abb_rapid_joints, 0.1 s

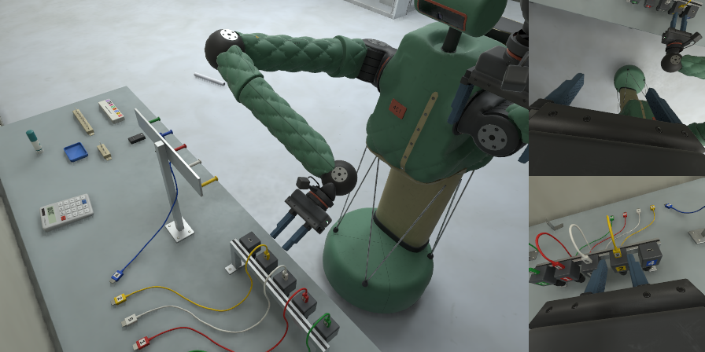R joints 105 19 -108 119 -143 86 -71, 746 102 166, 86 2 -50, 2 -100 0, 36. L joints -2 135 31 110 141 -94 36, 540 346 550, 0 0 -100, 0 -100 0, 110. Torso joints 549. Base. Camera 1101 505 901, -43 -57 -70, -80 59 1
T_ROB_R: MoveAbsJ [105.4,18.6,-108.0,118.8,-143.1,85.6,-71.4], vmax, fine, tool0;
T_ROB_R: g_MoveTo 35.8;
T_ROB_L: MoveAbsJ [-1.5,134.9,30.8,109.7,141.2,-94.5,35.5], vmax, fine, tool0;
T_ROB_L: g_MoveTo 110.0;
Set_torso [549.2];
Set_base [0.0,0.0,0.0];

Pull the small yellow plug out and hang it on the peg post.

T_ROB_R: MoveAbsJ [104.4,18.4,-109.0,116.1,-144.6,83.6,-72.4], vmax, fine, tool0;
